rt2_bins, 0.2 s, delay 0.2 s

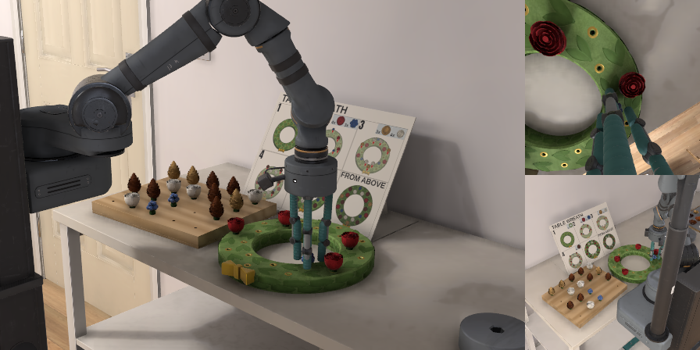R 389 -381 54, 0 0 -100, 9 -100 0, 39. Camera -645 -1270 649, 68 67 -30, 70 -71 1

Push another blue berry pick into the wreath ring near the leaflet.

0 127 128 137 128 128 128 177
